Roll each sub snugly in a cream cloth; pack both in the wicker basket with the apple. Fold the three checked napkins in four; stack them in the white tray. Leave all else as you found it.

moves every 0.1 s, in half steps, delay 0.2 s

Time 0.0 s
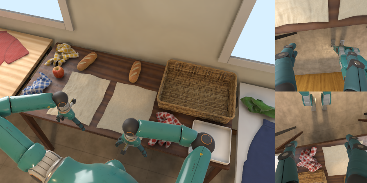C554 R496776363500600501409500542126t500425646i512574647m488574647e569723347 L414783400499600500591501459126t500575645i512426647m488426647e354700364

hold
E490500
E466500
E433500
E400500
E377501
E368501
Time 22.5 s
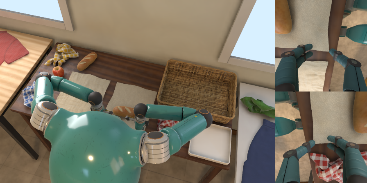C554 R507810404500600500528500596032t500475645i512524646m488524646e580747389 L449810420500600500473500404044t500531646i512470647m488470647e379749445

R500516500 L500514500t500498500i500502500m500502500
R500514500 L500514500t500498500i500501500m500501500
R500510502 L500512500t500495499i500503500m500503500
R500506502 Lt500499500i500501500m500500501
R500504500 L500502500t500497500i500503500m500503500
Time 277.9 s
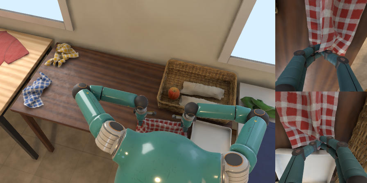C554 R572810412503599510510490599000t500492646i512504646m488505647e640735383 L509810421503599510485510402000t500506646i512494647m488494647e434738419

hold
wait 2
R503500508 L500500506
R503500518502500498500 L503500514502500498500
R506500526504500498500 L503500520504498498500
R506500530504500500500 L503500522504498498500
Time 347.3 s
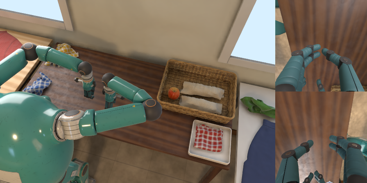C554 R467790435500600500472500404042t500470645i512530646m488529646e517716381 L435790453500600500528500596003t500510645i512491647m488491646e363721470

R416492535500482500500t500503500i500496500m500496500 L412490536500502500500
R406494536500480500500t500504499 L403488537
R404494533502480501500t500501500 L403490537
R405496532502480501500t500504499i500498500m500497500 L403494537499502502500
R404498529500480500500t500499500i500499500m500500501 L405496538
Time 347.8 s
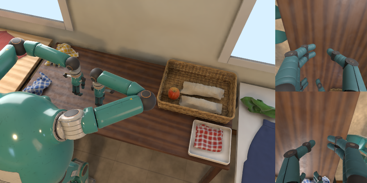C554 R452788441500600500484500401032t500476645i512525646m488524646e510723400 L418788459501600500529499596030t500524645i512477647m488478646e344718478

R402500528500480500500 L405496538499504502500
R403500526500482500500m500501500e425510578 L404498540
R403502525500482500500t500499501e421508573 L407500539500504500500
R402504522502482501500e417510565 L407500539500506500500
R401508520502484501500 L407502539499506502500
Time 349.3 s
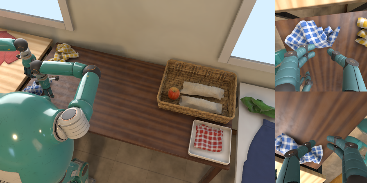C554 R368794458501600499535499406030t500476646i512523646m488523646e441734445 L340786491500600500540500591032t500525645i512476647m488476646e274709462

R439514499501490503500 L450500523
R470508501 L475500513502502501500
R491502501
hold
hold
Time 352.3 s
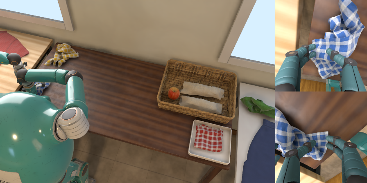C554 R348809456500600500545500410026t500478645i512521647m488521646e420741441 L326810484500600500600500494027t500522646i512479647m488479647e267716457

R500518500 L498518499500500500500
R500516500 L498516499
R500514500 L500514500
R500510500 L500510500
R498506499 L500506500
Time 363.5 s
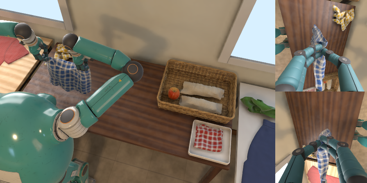C554 R434734460507596527475528407000t500493645i512505646m488505647e497694416 L377734475508596526526473593000t500508645i512495647m488495647e299685470

hold
hold
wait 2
R501504498 L498504499
R503508495498500501500 L495508497498498501500
R503512491496500501500 L493512496496498501500
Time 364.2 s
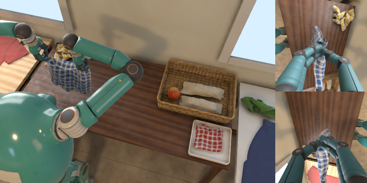C554 R434734460507596527475528407000t500493645i512505646m488505647e497694416 L377734475508596526526473593000t500508645i512495647m488495647e299685470

R505514488494500502500 L489514493494500502500
R505516488494500502500 L489516493494500502500
R505516490494500502500 L489516493494500502500
R506514492494502502500 L492514494494500502500
R504510493 L493510498
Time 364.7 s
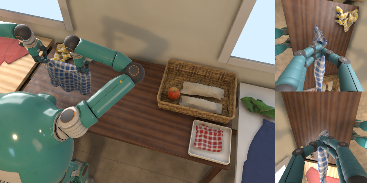C554 R435737457506597523474524406000t500493645i512505646m488505647e498695415 L375737474506597523526476594000t500508645i512495647m488495647e298686470

R501506496498500501500 L498504499498500501500
hold
L500500500
hold
hold
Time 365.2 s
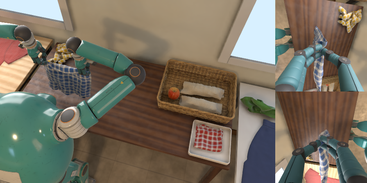C554 R435739456506598520474521406000t500493645i512505646m488505647e499697414 L374739473506598520526479594000t500508645i512495647m488495647e297687470

hold
hold
hold
hold
hold
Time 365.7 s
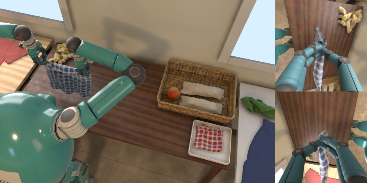C554 R435739456506598520474521406000t500493645i512505646m488505647e499697414 L374739473506598520526479594000t500508645i512495647m488495647e297687470

hold
hold
hold
hold
hold
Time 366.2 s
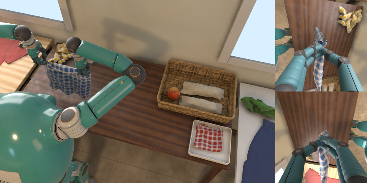C554 R435739456506598520474521406000t500493645i512505646m488505647e499697414 L374739473506598520526479594000t500508645i512495647m488495647e297687470

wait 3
R502508499 L500508500
R502518501498500501500 L502518501498500501500
R504530505496500501500 L503532503496500501500
R505538509496500501500 L505538509496500501500
R507542510496500501500 L505542511496500501500
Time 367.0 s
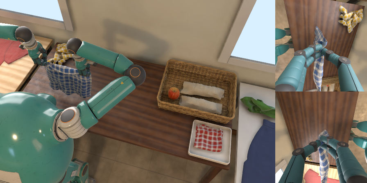C554 R436742456505598519474520406000t500493645i512505646m488505647e499698414 L374742473505598519526480594000t500508645i512495647m488495647e297688470

R508542514 L508542514
R509542522 L511542522
R512544532 L512544532
R516544541 L517544543e514520511
R519542549 L519544549
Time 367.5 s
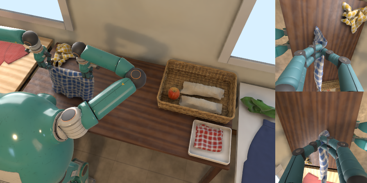C554 R438753461505598517474518405000t500493645i512505646m488505647e500704415 L376753478505598517526482595000t500508645i512495647m488495647e299694473

R520544553 L520542553
R518542555 L518542555
R517542551 L518540553
R516540547 L516540547
R516540545502500499500 L517540545502500499500
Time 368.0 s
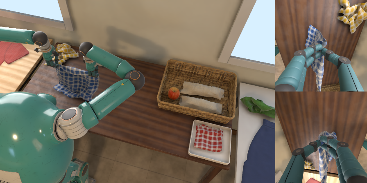C554 R443765474505598517473517405000t500493645i512505646m488505647e499712418 L381765491504599517526483595000t500508645i512495647m488495647e304701476

R517540545504500499500 L515540544504500499500
R515538544e489514512 L515538544
R514538542504500499500 L515538544
R515536544 L517538543504500499500
R514538542 L514536542
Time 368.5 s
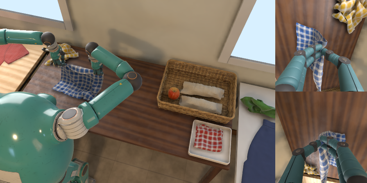C554 R446774485505598518473518405000t500493645i512505646m488505647e496718422 L385774502505598518526481595000t500508645i512495647m488495647e309708478

R512528534502500499500 L512528534
R509520522 L509520522502500499500
R503510512502500499500 L503510512
hold
hold
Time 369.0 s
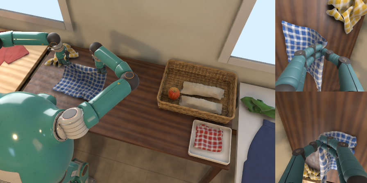C554 R450783495506598519474520406000t500493645i512505646m488505647e493722425 L388783512505598520526480594000t500508645i512495647m488495647e315714480

R500500500 L500500500
hold
E500506
E500526
E500551
E500566
E500560
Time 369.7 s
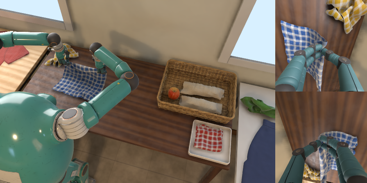C554 R450783496506598520474521406000t500493645i512505646m488505647e492722425 L388783513505598520526479594000t500508645i512495647m488495647e315714480

hold
hold
hold
hold
hold
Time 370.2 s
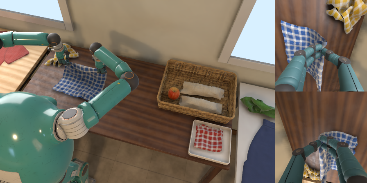C554 R450783496506598520474521406000t500493645i512505646m488505647e492722425 L388783513505598520526479594000t500508645i512495647m488495647e315714480

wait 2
R498506507 L498506509
R496514516 L497514518
R493526519 L495526524
R489530518 L491532526
R486534510 L489534518
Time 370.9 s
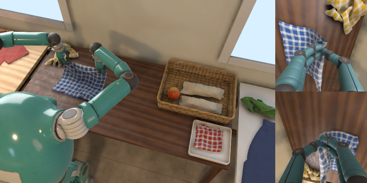C554 R450784497506598520473521406000t500493645i512505646m488505647e491723426 L388784514505598520526479594000t500508645i512495647m488495647e315715480

R484536503498500501500 L485534506498502501500
R480538489496500501500 L481538493496502501500
R476540476494502502500 L478540482494500502500
R475538466494502502500 L477540471492502502500
R475536459493502504500 L478534467492502502500
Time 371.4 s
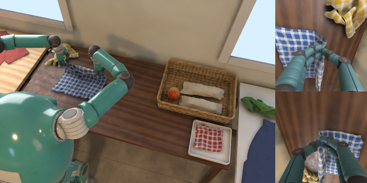C554 R446794499505598518473519405000t500493645i512505646m488505647e487728429 L385794518505598518527481594000t500508645i512495647m488495647e314720480

R477532459493502504500 L477530465492502502500e480504496
R477526459492502502500 L479526464492502502500
R476522455490504503500 L479522463492504502500
R476520453490504503500 L478522461490504503500
R480518454492504502500 L480518460490504503500
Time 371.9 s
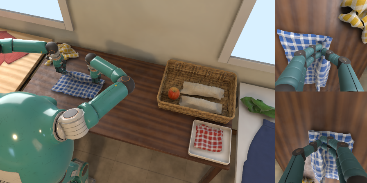C554 R439803488503599512471513405000t500493645i512505646m488505647e487733427 L379803509503599512529488595000t500508645i512495647m488495647e310723479

R483516455492502502500 L484516461492502502500
R486516458492502502500e507504494 L487516462492502502500
R489514462492502502500 L488514466494502502500
R489512464494502502500 L488512468494502502500
R490510465494502502500 L491510469494502502500
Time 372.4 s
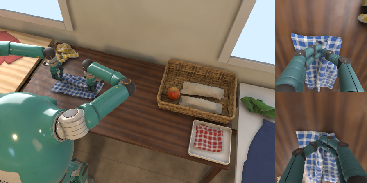C554 R434808476501600505468505405000t500493645i512505646m488505647e489736425 L374808498501600504532496595000t500508645i512495647m488495647e305725478

R492508473 L493508475
R495504483496502501500 L495506483496500501500
R497502490
hold
hold
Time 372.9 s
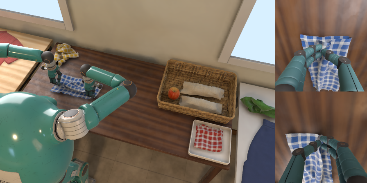C554 R432810468500600500466500406000t500493645i512505646m488505647e490738424 L371810491500600500533500594000t500508645i512495647m488495647e303726477

hold
R501496502496498501500 L498496501496500501500
R499492504492496502500 L498490501492498502500
R499488504488496503500 L498486501488496503500
R501486504485496505500 L497486497485496505500
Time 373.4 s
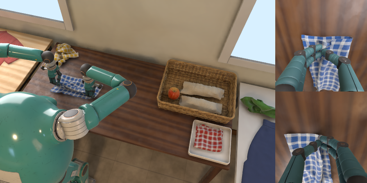C554 R431810468499600498467498406000t500493645i512505646m488505647e490738424 L371810491499600498533502594000t500508645i512495647m488495647e303726477

R501488504483494505500 L494490495483494505500
R501492504483494505500 L494492495483494505500
R498496501483496505500 L494496493483496507500
R498500499483498505500 L493500492481498508500
R499502496481498506500 L495502489481498506500
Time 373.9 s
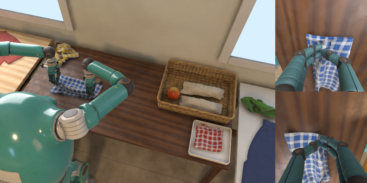C554 R431807469495598483472483406000t500493645i512505646m488505647e487737426 L370807489496598483528517594000t500508645i512495647m488495647e305726478

R496502493483498505500 L494502487483498505500
R496502493487500504500 L495502489487498504500
R498504492490500503500 L495500491490500503500
R499502496494500502500 L496500495494500502500
L499500498
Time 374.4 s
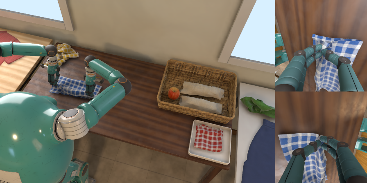C554 R430807467491595470474469409000t500493645i512505646m488505647e483739429 L368807486492595469525532591000t500508645i512495647m488495647e308728478

R500500500
hold
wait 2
R501504502502498499500 L499504498502500499500
R501510502 L499510496504498501500
R501514502504498499500 L496514495504496501500
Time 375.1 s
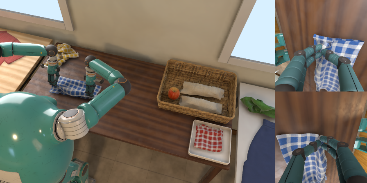C554 R430807466491594468475466409000t500493645i512505646m488505647e483739429 L368807486491594467525534591000t500508645i512495647m488495647e308728478

R501516504508496498500 L498516492506496498500
R501516504508496500500 L498516494508496498500
R501514504508496500500 L498516494508498500500
R504512505512498497500 L499514498512498499500
R502510506515498495500 L499512498513498496500
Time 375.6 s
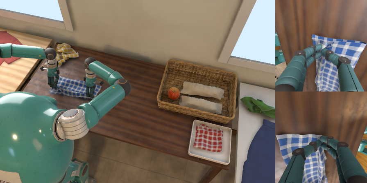C554 R430811467492596472477471407000t500493645i512505646m488505647e483741428 L368811484493596472523529593000t500508645i512495647m488495647e307729477

R502508506516498497500 L498510499515498495500
R501506504516498497500 L499510498515498495500e487490498
R501506502515500495500 L499508498515498495500
R501508502515500495500 L499508498517498495500
R500508500515498495500 L499508496515500495500
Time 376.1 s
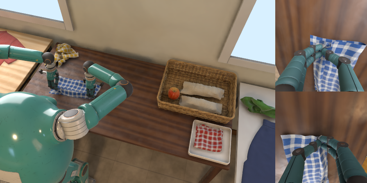C554 R431814469496599486478485403000t500493645i512505646m488505647e485741427 L368814484496599485522515596000t500508645i512495647m488495647e303729477

R499506498515498495500 L499508498515500495500
R499504498514500498500e509494495 L500504500513500496500
R499502498510500499500 L499504498510500497500
R500500500
hold
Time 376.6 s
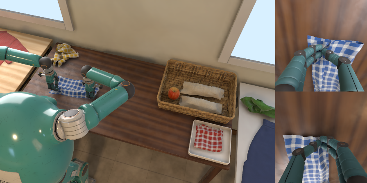C554 R431815469499600498478498402000t500493645i512505646m488505647e488740425 L368816484500600498522502598000t500508645i512495647m488495647e300728476

hold
hold
R500504500 L500502500
R500506500 L500506500
hold
hold
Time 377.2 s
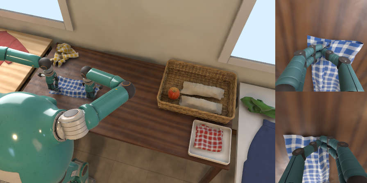C554 R431816469500600500479500402000t500493645i512505646m488505647e488740424 L368816484500600500522500598000t500508645i512495647m488495647e300728476

hold
hold
L500502500
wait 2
Rm500495498 Lt500493497
Rt500502498i500500499m500500499 L499502498t500498499i500500499m500501499
Rt500493500i500509500m500509500 L499502496t500507500i500490500m500490500
Rt500486500i500515500m500515500 L497502497t500514500i500483500m500484500
Rt500485501i500515501m500516501 L497502497t500515500i500482500m500483500
Rt500488501m500515501 L499502496t500514500i500484500m500486500
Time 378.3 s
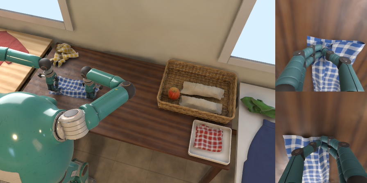C554 R431816469500600500479500402000t500492645i512506646m488506646e488740424 L368817483500600500522500598000t500509645i512494646m488494646e300729476

Rt500492500m500508500 Lt500510500i500488500m500490500
Rt500494500m500505500 L499500496t500505500m500492500
Rm500501500 L499500496t500502500m500497500
Rt500499500i500499500 L499500496t500493499i500505500m500505500
Rt500506499i500496499m500496499 L499500496t500484496i500513498m500513498
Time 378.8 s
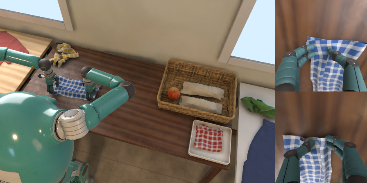C554 R431816469500600500479500402029t500476645i512521647m488523646e488740424 L367817483500600500522500598034t500526645i512475646m488477646e299729476

Rt500512497i500492497m500492498 L499502496t500478492i500519495m500518495
Rt500516495i500489496m500489497 L499502496t500483494i500515496
Rt500511497 Lt500510503i500494502m500492502
Rt500493503i500507502m500504502 Lt500516506
Lt500516506
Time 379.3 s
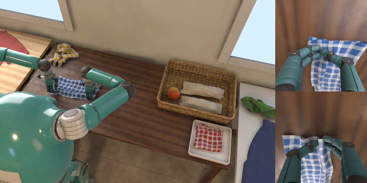C554 R431816469500600500479500402010t500487642i512512644m488516644e488740424 L367817481500600500522500598000t500506639i512490642m488492642e299729475

Rt500490503
Li500497501m500497501
Li500497501
Lm500498501
Li500497501m500498501
Rm500501500 L499500498
R500498500 L499498498m500497501
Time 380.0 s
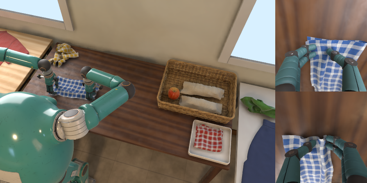C554 R431816469500600500479500402025t500478645i512521646m488520647e488740424 L367817482500600500522500598027t500523645i512479646m488479646e299729475

R500492500 L500492500i500497501
R500486500 L500486500i500498501
R500478500 L501478502i500501500m500501500
R498470499 L501472502
R494464500 L502464506
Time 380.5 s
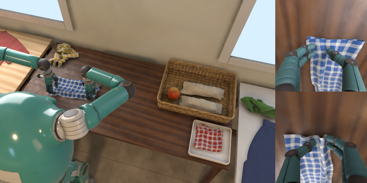C554 R431814469500600500479500402026t500478645i512521646m488521647e489740424 L367815481500600500522500598030t500523645i512476647m488476647e299728475

R490462501500504500500 L502462506500502500500
R485466500500514500500 L502468508500514500500
R480474497499526498500 L501476512500526500500
R473480500500532500500 L503480518500532500500
R466482499500534500500 L502482522500534500500
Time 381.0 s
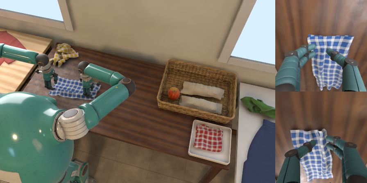C554 R428805469500600500472500404026t500478645i512521646m488521647e489736426 L367806483500600500528500596029t500523645i512477647m488478647e297723476

R460484499500534500500 L501484525500534500500e507482504
R456484498500536500500 L502484527500534500500
R450486500500536500500 L502486529500534500500
R448486501500534500500 L503486530500534500500
R446490501500534500500 L502490529500536500500
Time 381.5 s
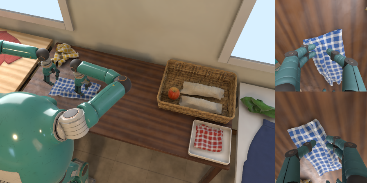C554 R419801469500600500446500416026t500478645i512521646m488521647e483736430 L368802488500600500554500584029t500523645i512477647m488478647e298719476

R447492503500534500500 L502490529500536500500
R447492505500534500500 L504492526500534500500
R449494505500534500500e456498519 L505494524502534499500
R452498506500534500500 L504498520502534499500
R452500508500534500500 L503500516500534500500
